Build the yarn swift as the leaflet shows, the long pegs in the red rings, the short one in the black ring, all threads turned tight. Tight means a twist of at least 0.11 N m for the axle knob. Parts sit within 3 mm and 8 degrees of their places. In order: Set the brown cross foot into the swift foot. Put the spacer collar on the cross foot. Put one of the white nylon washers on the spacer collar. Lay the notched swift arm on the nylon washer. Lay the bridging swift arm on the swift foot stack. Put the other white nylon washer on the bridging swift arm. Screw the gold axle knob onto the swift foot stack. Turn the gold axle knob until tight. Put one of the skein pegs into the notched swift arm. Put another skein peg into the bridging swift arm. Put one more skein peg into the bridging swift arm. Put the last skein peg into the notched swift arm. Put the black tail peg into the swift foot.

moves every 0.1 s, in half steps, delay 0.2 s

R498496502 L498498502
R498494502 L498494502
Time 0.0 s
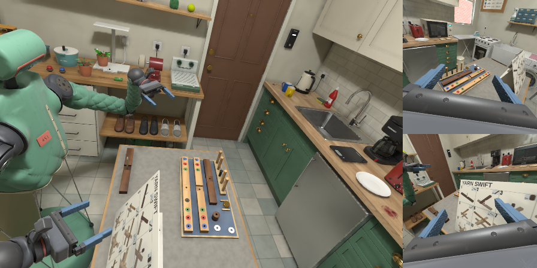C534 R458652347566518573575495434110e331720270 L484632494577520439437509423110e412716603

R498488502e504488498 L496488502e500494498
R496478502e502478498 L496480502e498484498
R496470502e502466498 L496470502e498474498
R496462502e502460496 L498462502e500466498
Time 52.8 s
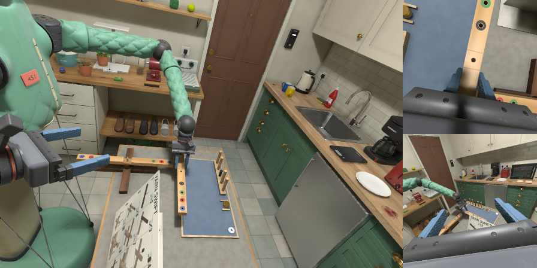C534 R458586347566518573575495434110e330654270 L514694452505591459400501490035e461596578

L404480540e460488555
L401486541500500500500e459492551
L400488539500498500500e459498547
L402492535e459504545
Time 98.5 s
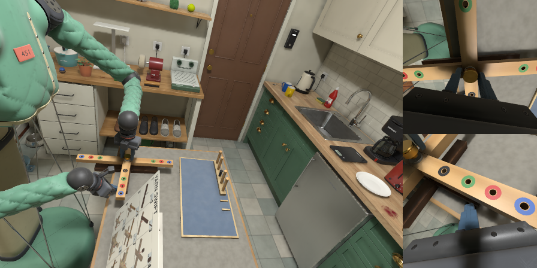C534 R448714423545574550574500433000e314682333 L450697457500600500599500484038e421649579

hold
L498498500
hold
hold
L498498500
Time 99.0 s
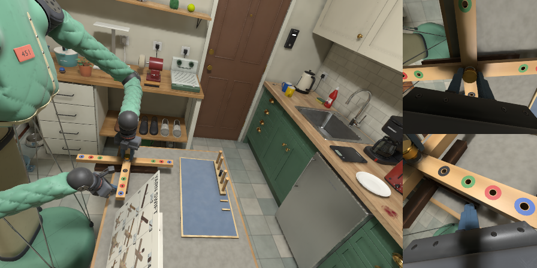C534 R448714423545574550574500433000e314682333 L450697457500600500599500484031e421649579

L498498500500524500500
L498498500500566500500
L498498500500598498500e547448507
L498498500502608498500
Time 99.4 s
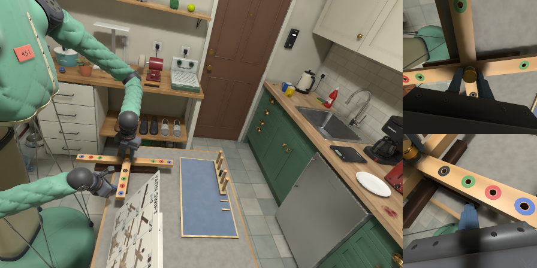C534 R448714423545574550574500433000e314682333 L450697457500600500596500472031e422648579

L498498500502610498500
L498498500500610500500e548440503
L498498500500608500500
L498498500500608500500
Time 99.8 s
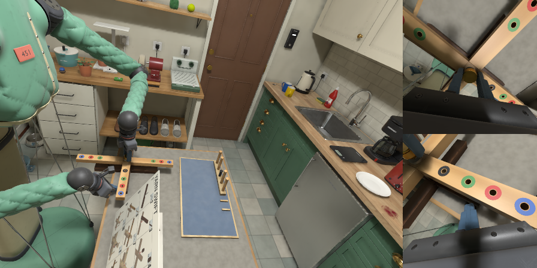C534 R448714423545574550574500433000e314682333 L450697457500600500548500412031e432638581

L498498500500610500500e544444495
L498498500500608500500
L498498500500606500500
L496498500500608500500e539442489
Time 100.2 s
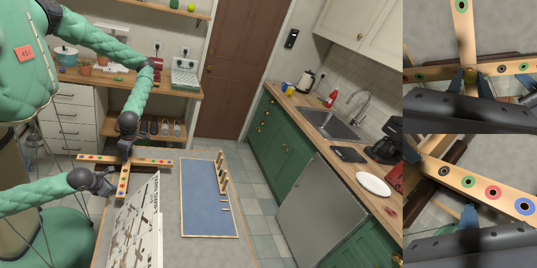C534 R448714423545574550574500433000e314682333 L450697457500600500471500404031e441626581

L496498500500610500500
L498498500500606500500
L498498500500610500500e539440483
L498498500500606500500
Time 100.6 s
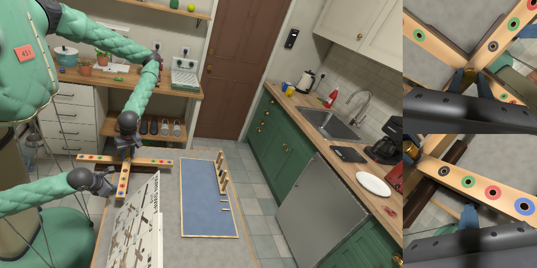C534 R448714423545574550574500433000e314682333 L450697457500600500417500445031e449614579

L498498500500608500500
L498498500500606500500e534442476
L498498500500608498500
L498498500500606498500
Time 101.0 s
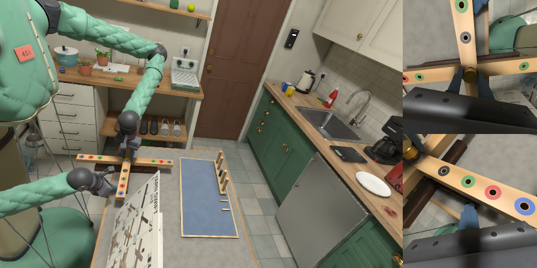C534 R448714423545574550574500433000e314682333 L450697457500600500402500521031e457602576

L498498500500610498500e534438466
L498498500500608500500
L498498500502608500500
L498498500500606500500e529438458
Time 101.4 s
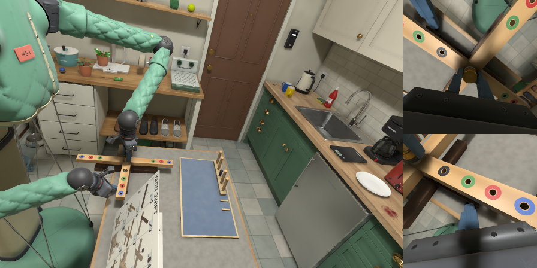C534 R448714423545574550574500433000e314682333 L450697457500600500456500590031e464589570

L498498500500608500500
L498498500500608498500
L498498498500608498500e527436448
L498498498500606500500
